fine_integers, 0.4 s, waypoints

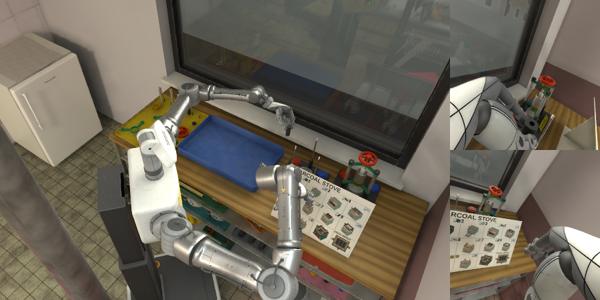R 534 -179 1254, 0 0 -100, 100 0 0, 104, tips 9 -10 133, 25 112 135, 6 113 135, -11 113 131. L 727 342 1117, 6 -79 -60, -100 -6 -3, 6, tips 16 -36 134, 17 -67 135, 7 -49 67, -11 -47 60. Base. Camera 123 -888 2407, 15 66 -74, 97 -23 -1
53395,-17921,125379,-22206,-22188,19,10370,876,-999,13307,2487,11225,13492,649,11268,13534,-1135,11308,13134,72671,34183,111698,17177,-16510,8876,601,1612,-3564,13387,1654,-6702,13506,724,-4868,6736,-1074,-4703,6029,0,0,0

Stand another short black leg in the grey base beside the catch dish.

53353,-17878,125415,-22211,-22213,30,10370,877,-993,13308,2491,11221,13493,655,11266,13535,-1140,11305,13136,72658,34271,111718,17172,-16494,8889,0,1905,-5811,12571,2081,-4523,12670,720,-4844,6766,-1073,-4710,6031,2990,-8047,347
